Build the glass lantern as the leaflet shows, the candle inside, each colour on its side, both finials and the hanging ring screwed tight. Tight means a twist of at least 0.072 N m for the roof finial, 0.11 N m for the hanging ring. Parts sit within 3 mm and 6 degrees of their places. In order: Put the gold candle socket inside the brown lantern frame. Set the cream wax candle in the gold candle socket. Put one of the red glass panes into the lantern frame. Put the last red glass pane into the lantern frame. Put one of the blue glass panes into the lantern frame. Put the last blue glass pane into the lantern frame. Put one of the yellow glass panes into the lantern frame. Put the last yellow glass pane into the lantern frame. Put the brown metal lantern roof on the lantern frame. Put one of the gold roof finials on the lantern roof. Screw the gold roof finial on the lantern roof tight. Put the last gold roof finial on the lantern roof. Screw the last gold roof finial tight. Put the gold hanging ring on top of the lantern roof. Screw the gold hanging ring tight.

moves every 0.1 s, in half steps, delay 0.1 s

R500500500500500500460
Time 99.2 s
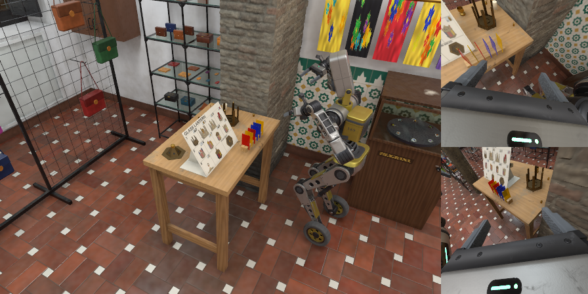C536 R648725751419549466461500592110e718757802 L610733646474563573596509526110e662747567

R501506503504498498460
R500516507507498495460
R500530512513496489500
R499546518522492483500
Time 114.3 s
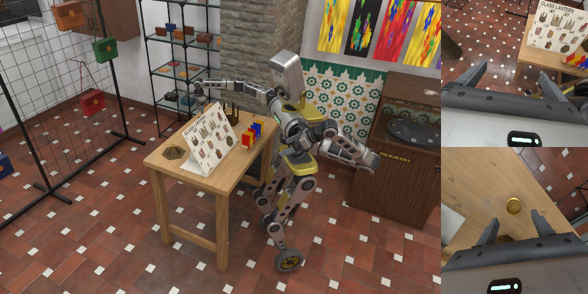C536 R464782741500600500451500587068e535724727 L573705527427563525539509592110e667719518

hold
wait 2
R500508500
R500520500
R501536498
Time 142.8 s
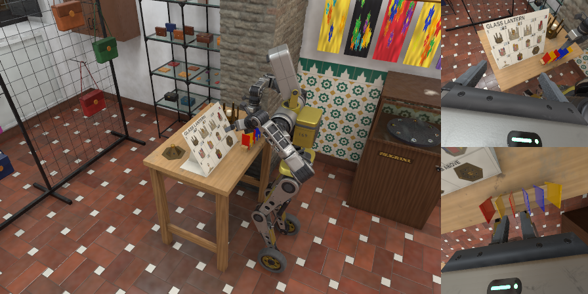C536 R554764674500600500553500585024e583721739 L523705568459563566588509547110e591719502

R500520500
R500516500
R500508500
hold
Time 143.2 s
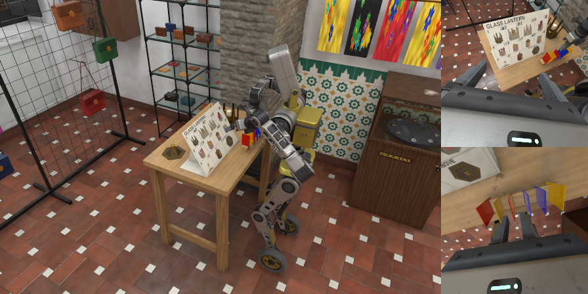C536 R554768674500600500553500585024e584724739 L523705568459563566588509547110e591719502

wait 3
R498506499
R497516498
R495526497498498499500
R493534496
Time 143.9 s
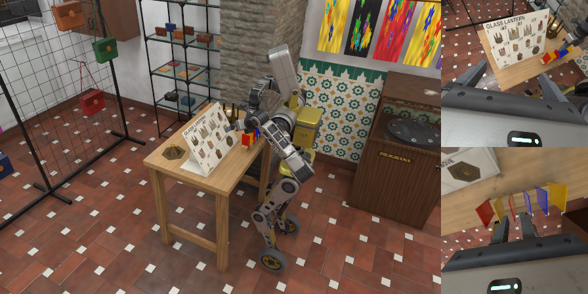C536 R553771674500600500553500585024e584726739 L523705568459563566588509547110e591719502

R497540498
R498540499
R500530500
R500520500
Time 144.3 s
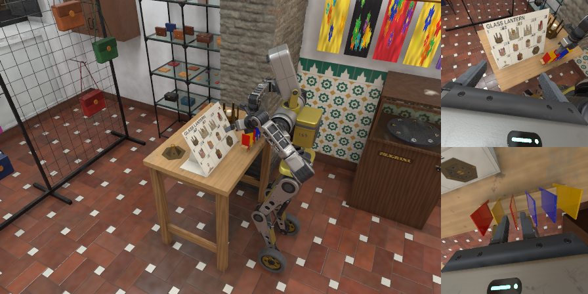C536 R553778673500600500552500585024e584729738 L523705568459563566588509547110e591719502

hold
hold
R500500500502500501476
hold
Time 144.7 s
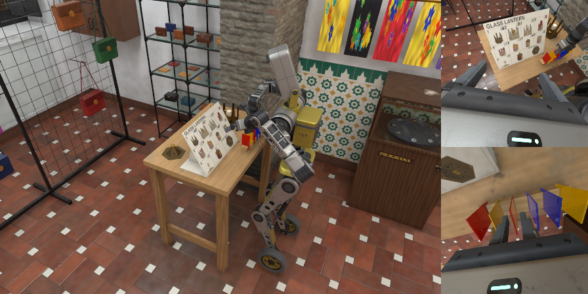C536 R553781673500600500552500585024e584731738 L523705568459563566588509547110e591718502

hold
hold
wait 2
R500484500
R500462500
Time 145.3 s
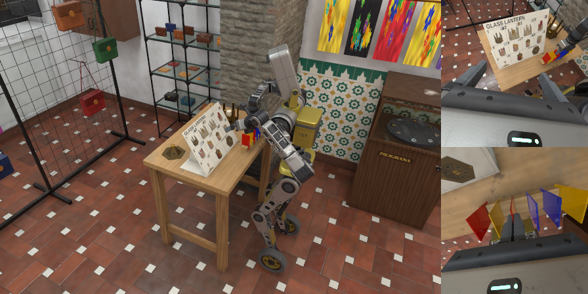C536 R553780673500600500552500585002e584730738 L523705568459563566588509547110e591719502

R500436500498498499500
R500418500498494499500
R500416500500486500500
R500424500500478500500e497440498
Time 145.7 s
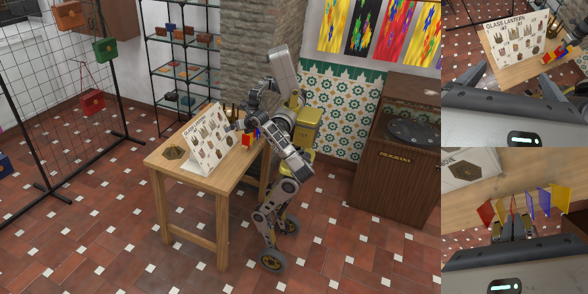C536 R553765673500600500549500587002e582722738 L523705568459563566588509547110e591719502

R500434504500472500500e503440499
R497446512500468500500e511456504
R493460524500466500500e519468507
R486470536500464500500e528474512
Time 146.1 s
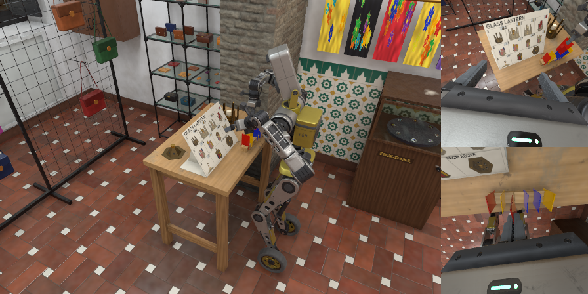C536 R552752675500600500529500596002e585711739 L523705568459563566588509547110e591719502

R484484548500464500500e533490515
R482492554500464500500
R482494559500464500500
R481494561502464501500e538494515
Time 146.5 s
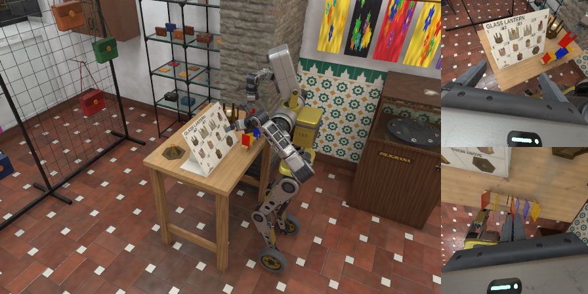C536 R548748686500600499501501600002e592711742 L523705568459563566588509547110e591718502

R479494560502464501500e533486510
R479494560502464501500
R481496561500464500500
R481494561500464500500
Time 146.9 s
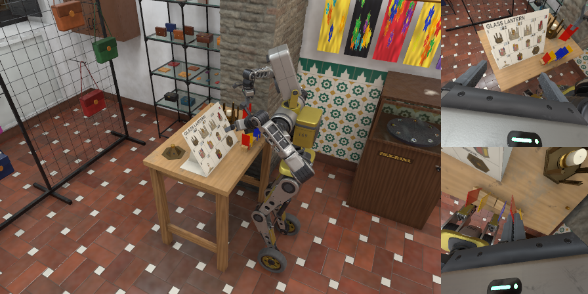C536 R545747698500600500477500597002e597710744 L523706568459563566588509547110e591719502

R479494560502464501500
R480494558502464501500
R482494559500464500500
R481496561500464500500e511488502
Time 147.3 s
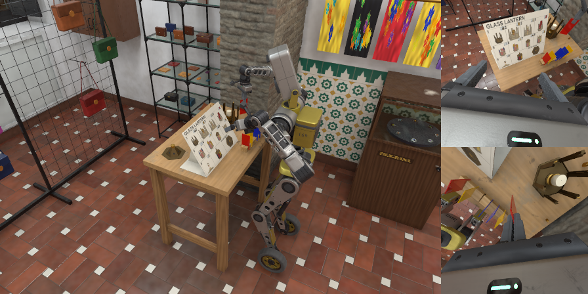C536 R540746711500600500452500588002e600711745 L523705568459563566588509547110e591719502

R479496560500464500500e509484501
R480492558502464501500
R480494558502464501500
R480494558500466500500
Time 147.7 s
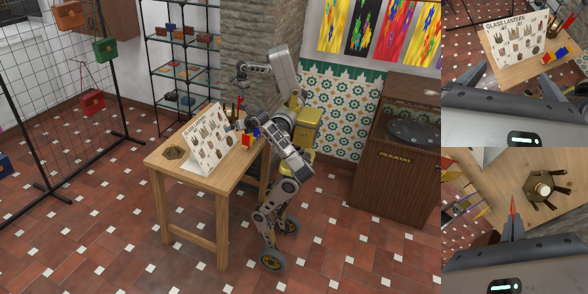C536 R535744726500600500427500569002e601710746 L523706568459563566588509547110e591719502

R483498553500468500500
R487502543502472501500
R491510527502482501500
R496516514500492500500
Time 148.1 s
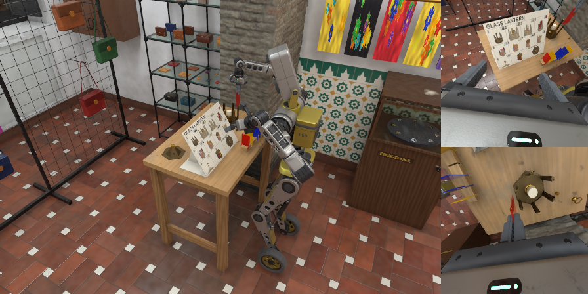C536 R531745736500600500414500551002e600710745 L523705568459563566588509547110e591719502

R499518506
R499514502
hold
hold
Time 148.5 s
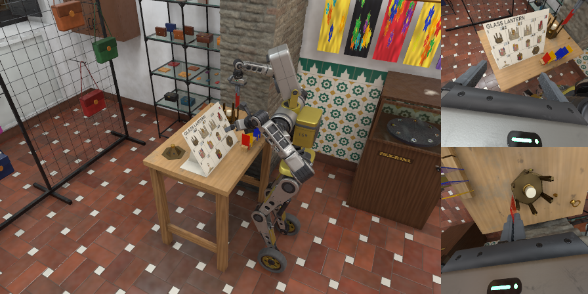C536 R531748738500600499413501549002e600711745 L523705568459563566588509547110e591719502

R500500500
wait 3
R499504497
R498506496500498500500
R495506497
R493508496
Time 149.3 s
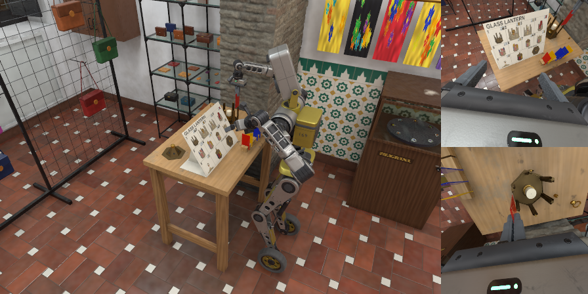C536 R531749737500600499413500549002e600712745 L523705568459563566588509547110e591719502

R495508497500498500500
R497508498
R497508498
R497508498
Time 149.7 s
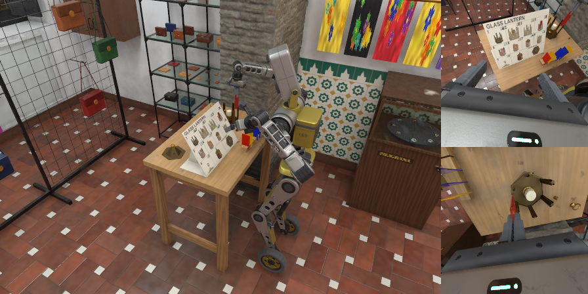C536 R530750737500600500412500548002e599712745 L523705568459563566588509547110e591719502

R498508499
R500508500
R502508501
hold
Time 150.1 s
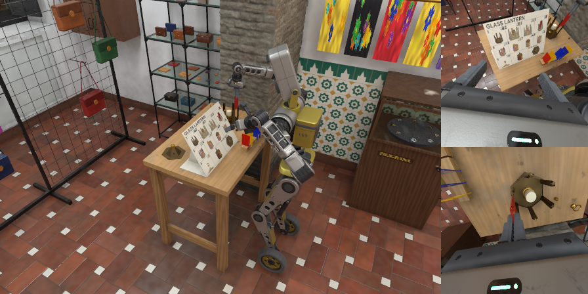C536 R529753736500600500412500548002e599713745 L523705568459563566588509547110e591719502

R500502500
hold
hold
R500508500
R501520498
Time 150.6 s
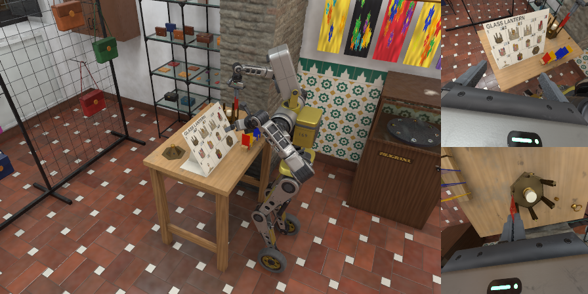C536 R529753736500600500412500548002e599713745 L523705568459563566588509547110e591719502

R500536500
R500548500
R500556500
R500558500
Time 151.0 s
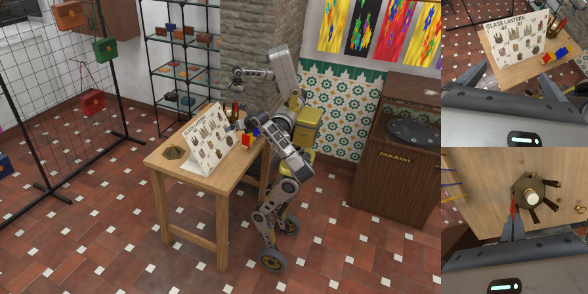C536 R529762736500600500412500548002e600718746 L523705568459563566588509547110e591719502

R500558500
R500554500
R500546500
R500536500
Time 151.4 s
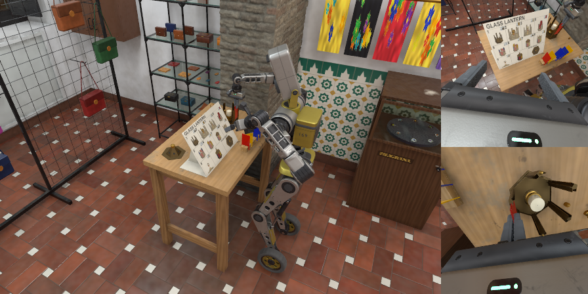C536 R529775736500600499412500548002e601722746 L523705568459563566588509547110e591719502

R500524500
R500512500
hold
R500502500
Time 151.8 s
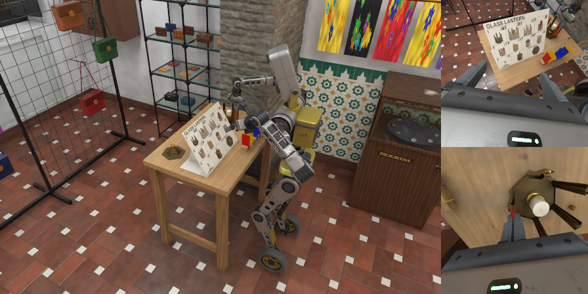C536 R529779736500600499412500548002e601723746 L523705568459563566588509547110e591719502

hold
hold
R500500500500500500516
hold
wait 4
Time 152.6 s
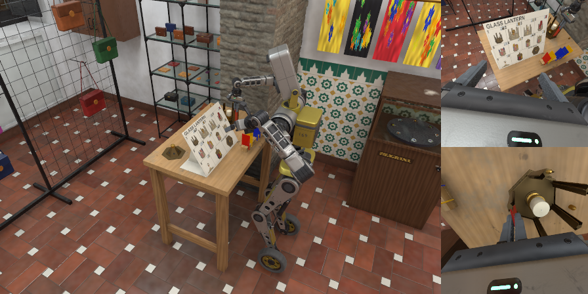C536 R529779736500600500412500548018e601723746 L523705568459563566588509547110e591719502

hold
hold
R500488500e502488501
R500474500
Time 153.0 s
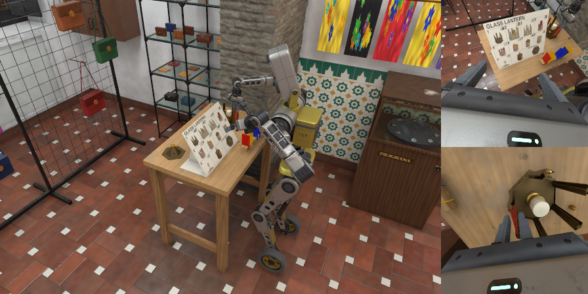C536 R529779736500600500412500548018e601722746 L523705568459563566588509547110e591719502

R500460496502502501500
R502452489499506502506
R503460474498514503500
R505474459500524504500
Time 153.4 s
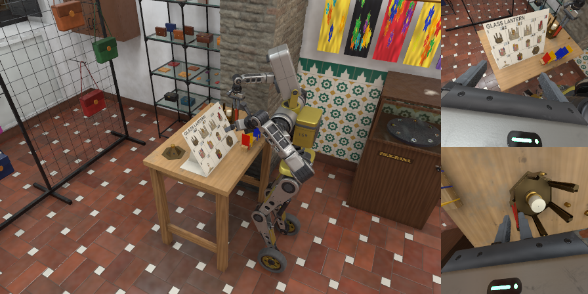C536 R530771735499600500413500549020e601720746 L523705568459563566588509547110e591719502

R508486447499530506500
R508494442498534508500
R507498440496536507500
R507498437496536507500
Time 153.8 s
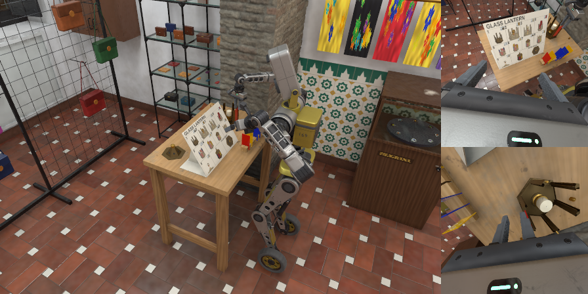C536 R531767723493600499428496570024e603719747 L523705568459563566588509547110e591719502

R508496438499536506500
R508496438499536506500
R507496440498534508500
R507498440496534507500
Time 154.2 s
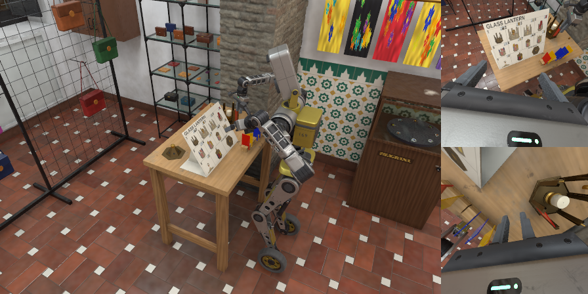C536 R533766709488599501450494586024e601719746 L523705568459563566588509547110e591719502

R507498440496536507500e477492491
R507498440498536508500
R509496441498536508500
R509496441498536508500
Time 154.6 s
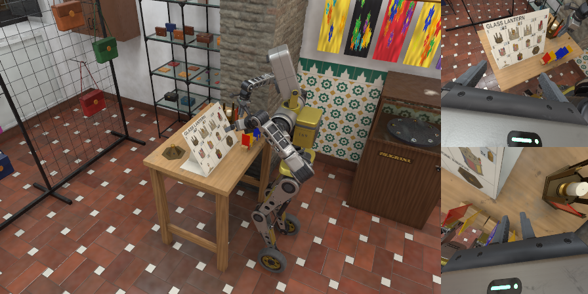C536 R535766697483599502472493596024e597718745 L523706568459563566588509547110e591719502

R509496441499536506500
R509496441497536505500
R507496440496536507500
R509496441498536508500
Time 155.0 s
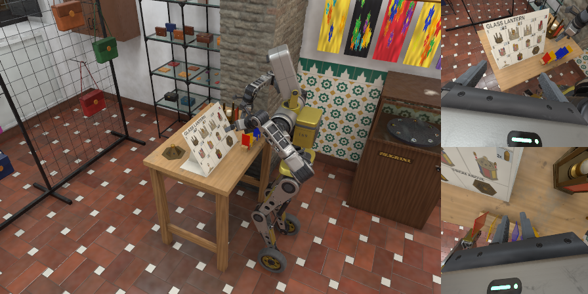C536 R537765682479597506503494600024e585717739 L523706568459563566588509547110e591719502

R510498439498536508500
R509498441498536508500
R509496441498536508500
R509498441497536505500
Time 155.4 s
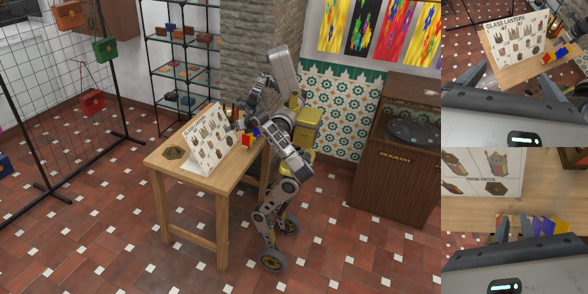C536 R539764670475596511527496596024e575716733 L523705568459563566588509547110e591719502

R508500447497532505500e450474450
R507504456499526506500e461466456
R505510471498518503500e475480467
R502516485499510502500e486504485
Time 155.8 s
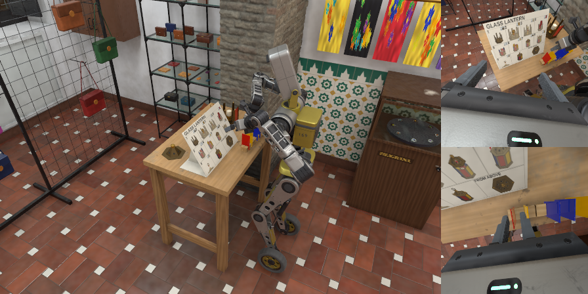C536 R541765658473595516550500586024e563711720 L523705568459563566588509547110e591719502

R500516496e494508494
R501514498
hold
R500502500
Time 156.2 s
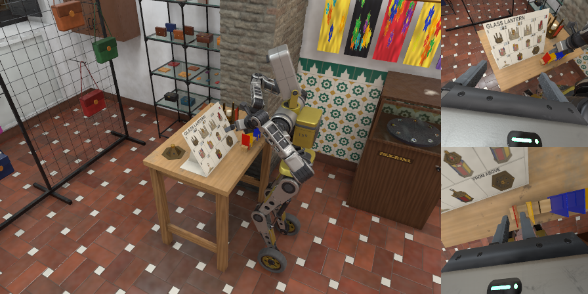C536 R542768657473595517553500585024e562712719 L523706568459563566588509547110e591719502

hold
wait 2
R500508500
R500518500
R500530500
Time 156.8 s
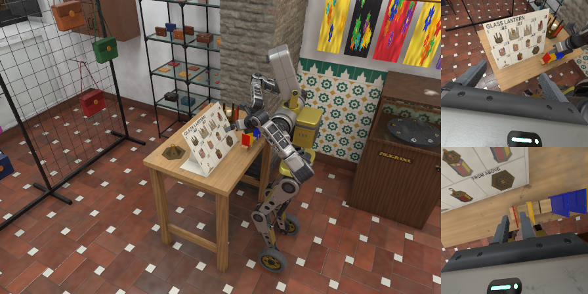C536 R542769657474595516553500585024e562713720 L523705568459563566588509547110e591719502

R500540500498498499500
R501542498
R500536500
R500526500
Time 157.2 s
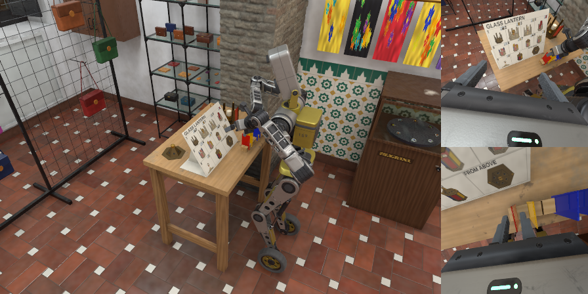C536 R542778657474595516552500585024e561719720 L523705568459563566588509547110e591719502

R500516500
hold
hold
R500500500500500500476
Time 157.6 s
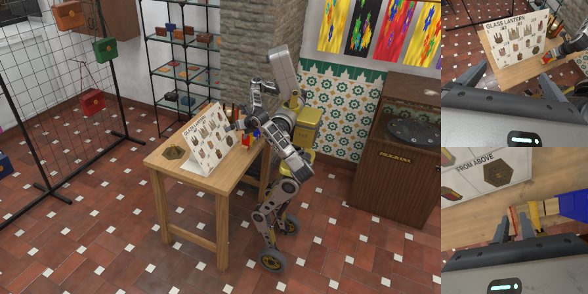C536 R542781657474595516552500585024e561720720 L523705568459563566588509547110e591719502

hold
hold
hold
hold
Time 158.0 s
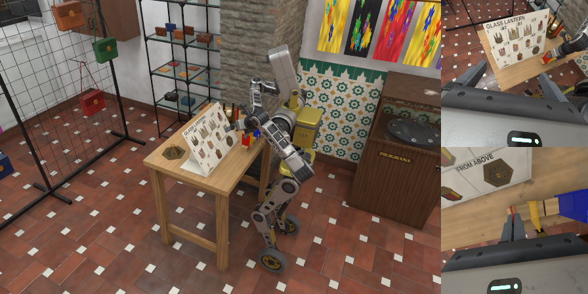C536 R542781657474595516552500585002e561720720 L523705568459563566588509547110e591719502

hold
R498482499
R500458500
R500430500
R500412500500504500500
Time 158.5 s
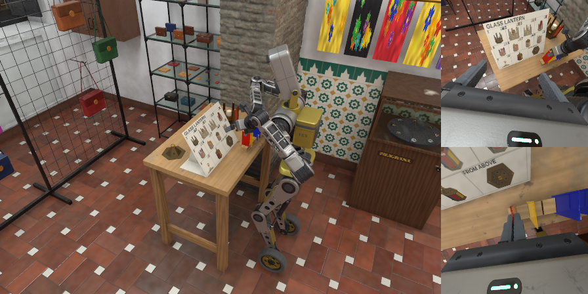C536 R542774657474595516552500585002e561718720 L523705568459563566588509547110e591719502

R500412500500512500500e503438495
R501420503500518500500e509420489
R496434514500524500500e515434497
R489448531500528500500e526446508
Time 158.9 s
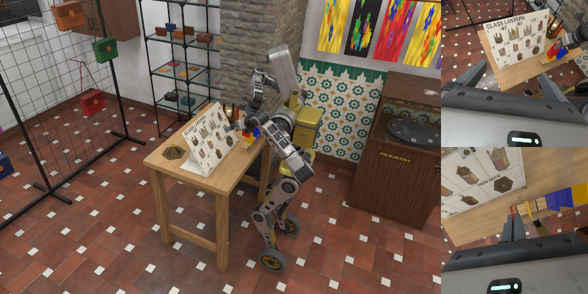C536 R541754658476595519563500578002e564701719 L523706568459563566588509547110e591719502

R479464552500532500500e536456521
R472478572500536500500e541480533
R467488585500538500500
R465492593502538501500
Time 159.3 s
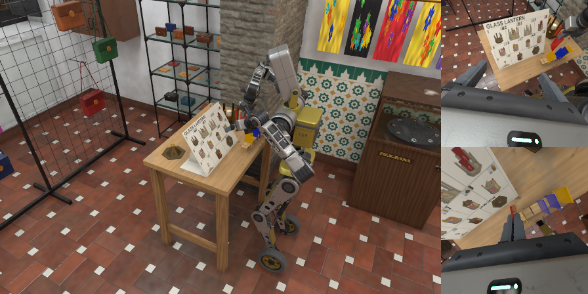C536 R535748673482595524581500558002e572696726 L523705568459563566588509547110e591719502

R464494595502538501500
R465494593500538500500
R465494593500538500500
R465494593502538501500
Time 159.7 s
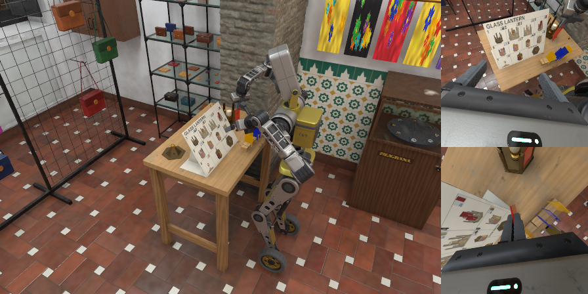C536 R528747691489595528593500536002e578698732 L523705568459563566588509547110e591719502

R465494593502536501500
R465494593500536500500
R463494592500538500500
R463494592502538501500
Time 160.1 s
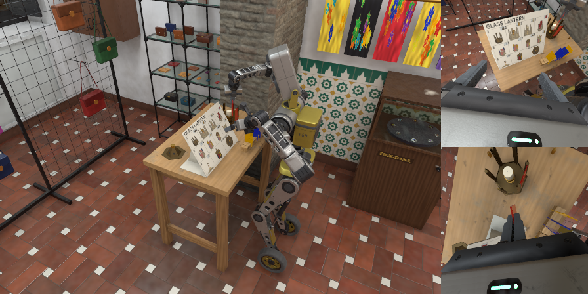C536 R519746714499596529600500504002e581700735 L523705568459563566588509547110e591719502

R463494592502538501500
R463494592502538501500
R464494590502536501500
R463494587502536501500
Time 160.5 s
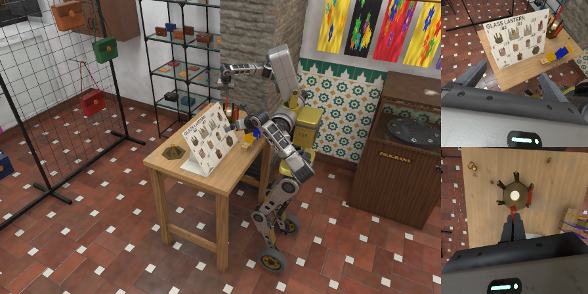C536 R511745734508595529597500475002e577701732 L523705568459563566588509547110e591719502

R464496583502534501500
R468500572502530501500
R479508548502520501500
R489514524502510501500
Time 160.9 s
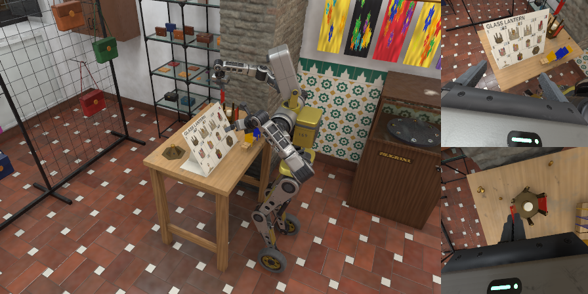C536 R505745750514595526588500453002e568703724 L523706568459563566588509547110e591719502

R495516509
R497514501
R498510499
hold
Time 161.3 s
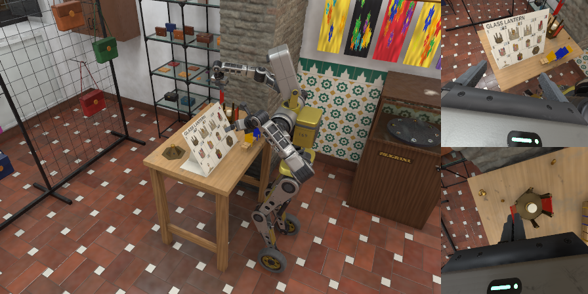C536 R504748751514595527588500452002e567704724 L523705568459563566588509547110e591719502

hold
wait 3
R501504498
R501508498
R501510498
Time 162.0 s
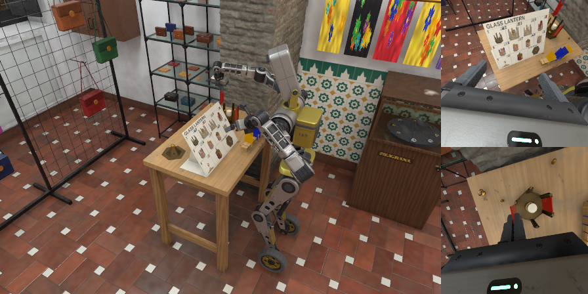C536 R504749751514595527588500452002e567705724 L523705568459563566588509547110e591719502

R498508499
R498508499
R500510500
R500510500
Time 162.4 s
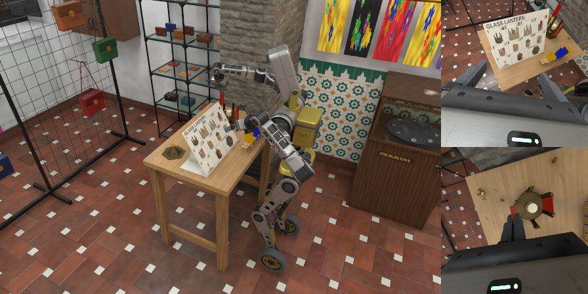C536 R504751751514595527588500452002e567706725 L523705568459563566588509547110e591719502

R500510500
R501508498
R500506500
R500502500
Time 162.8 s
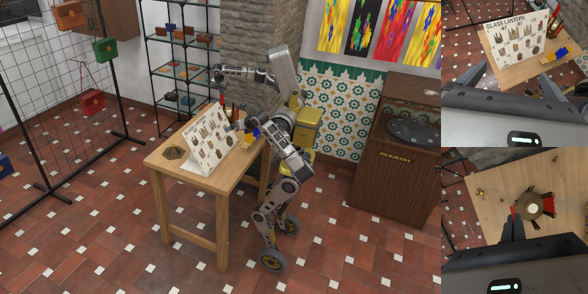C536 R504753751514595527588500452002e568706725 L523705568459563566588509547110e591719502

hold
hold
R500508500
R500520500
R500536500
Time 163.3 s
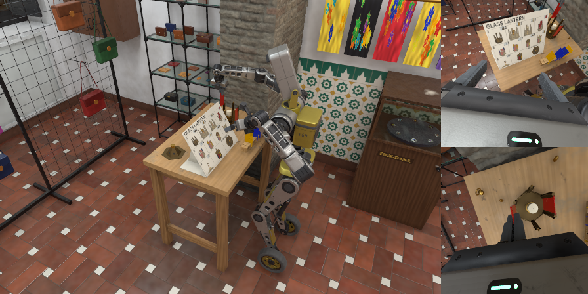C536 R504754751514595527588500452002e568707726 L523705568459563566588509547110e591719502

R500548500
R500556500
R500558500
R500558500
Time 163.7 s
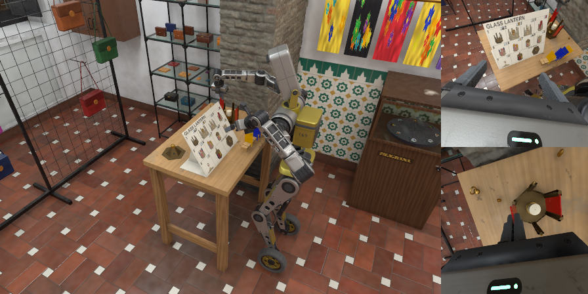C536 R504765751514595527588500452002e568713727 L523705568459563566588509547110e591719502

R500554500
R500546500
R500536500
R500522500
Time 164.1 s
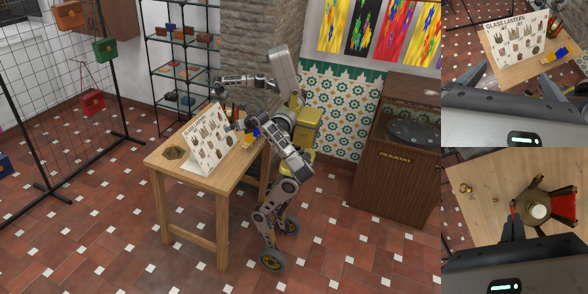C536 R504775751514595527588500452002e568717727 L523705568459563566588509547110e591719502

R500512500
R500506500
hold
hold
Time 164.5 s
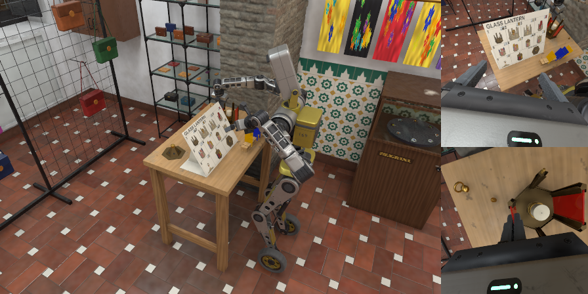C536 R504779751514595527588500452002e568719727 L523705568459563566588509547110e591719502

hold
R500498500500500500516
hold
R500500500
hold
